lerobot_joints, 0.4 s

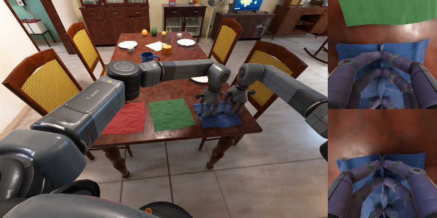R joints 81 22 -88 44 -95 82 -5, 781 -143 788, 1 0 -100, -89 -46 -1, 0, tips 22 -9 176, 22 9 175, -22 10 176, -22 -8 176. L joints 86 13 -99 54 -88 79 67, 713 -13 789, 1 0 -100, 89 46 1, 0, tips 22 7 175, 22 -12 176, -22 -10 177, -22 9 177. Torso joints 552. Camera 123 30 1375, 65 25 -72, 36 -93 0
{"right_j1.pos": 80.7, "right_j2.pos": 21.7, "right_j3.pos": -87.8, "right_j4.pos": 43.6, "right_j5.pos": -95.1, "right_j6.pos": 82.4, "right_j7.pos": -5.3, "right_grip.pos": 0, "right_thumb_x.pos": 22.2, "right_thumb_y.pos": -9.4, "right_thumb_z.pos": 175.6, "right_index_x.pos": 22.1, "right_index_y.pos": 9.3, "right_index_z.pos": 175.3, "right_middle_x.pos": -22.1, "right_middle_y.pos": 10.1, "right_middle_z.pos": 176.1, "right_ring_x.pos": -22.1, "right_ring_y.pos": -7.9, "right_ring_z.pos": 176.3, "left_j1.pos": 85.5, "left_j2.pos": 13.4, "left_j3.pos": -98.9, "left_j4.pos": 53.6, "left_j5.pos": -87.8, "left_j6.pos": 79.0, "left_j7.pos": 67.5, "left_grip.pos": 0, "left_thumb_x.pos": 22.2, "left_thumb_y.pos": 6.6, "left_thumb_z.pos": 175.4, "left_index_x.pos": 22.1, "left_index_y.pos": -11.5, "left_index_z.pos": 175.7, "left_middle_x.pos": -22.1, "left_middle_y.pos": -9.7, "left_middle_z.pos": 176.6, "left_ring_x.pos": -22.1, "left_ring_y.pos": 9.1, "left_ring_z.pos": 176.6, "t1.pos": 551.7}

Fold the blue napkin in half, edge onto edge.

{"right_j1.pos": 81.0, "right_j2.pos": 21.8, "right_j3.pos": -87.9, "right_j4.pos": 43.9, "right_j5.pos": -95.2, "right_j6.pos": 82.8, "right_j7.pos": -5.1, "right_grip.pos": 0, "right_thumb_x.pos": 22.2, "right_thumb_y.pos": 0.6, "right_thumb_z.pos": 172.0, "right_index_x.pos": 22.1, "right_index_y.pos": -4.1, "right_index_z.pos": 169.7, "right_middle_x.pos": -22.1, "right_middle_y.pos": -5.5, "right_middle_z.pos": 169.3, "right_ring_x.pos": -22.1, "right_ring_y.pos": 8.1, "right_ring_z.pos": 169.6, "left_j1.pos": 85.7, "left_j2.pos": 13.2, "left_j3.pos": -98.9, "left_j4.pos": 53.4, "left_j5.pos": -87.6, "left_j6.pos": 79.6, "left_j7.pos": 67.4, "left_grip.pos": 0, "left_thumb_x.pos": 22.1, "left_thumb_y.pos": -3.0, "left_thumb_z.pos": 171.3, "left_index_x.pos": 22.1, "left_index_y.pos": 3.1, "left_index_z.pos": 169.6, "left_middle_x.pos": -22.1, "left_middle_y.pos": 7.2, "left_middle_z.pos": 169.0, "left_ring_x.pos": -22.1, "left_ring_y.pos": -7.8, "left_ring_z.pos": 169.0, "t1.pos": 551.5}
